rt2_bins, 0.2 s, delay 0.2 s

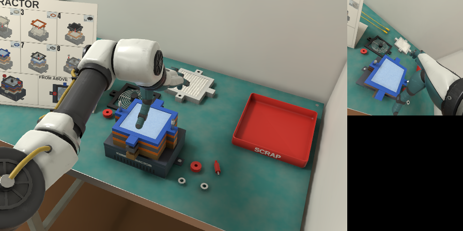R 449 -478 168, 0 0 -100, 100 -1 0, 96, tips 14 -36 107, 21 130 107, 4 130 109, -12 125 108, -32 121 89. Base. Camera -125 -735 733, 68 25 -69, 39 -92 6

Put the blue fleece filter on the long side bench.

0 128 128 116 128 128 128 0 128 130 129 128 126 129 128 126 129 128 127 129 128 128 128 128 128 128
